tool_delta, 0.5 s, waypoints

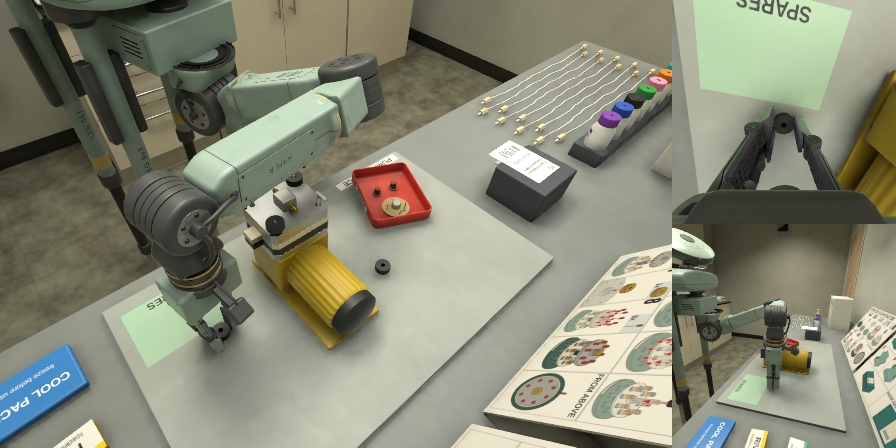R -160 542 285, 0 100 1, 63 0 78, 24. Base. Camera 574, 1 74 67, 100 -2 0

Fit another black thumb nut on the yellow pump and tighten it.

R508520379501500439490 B500500500
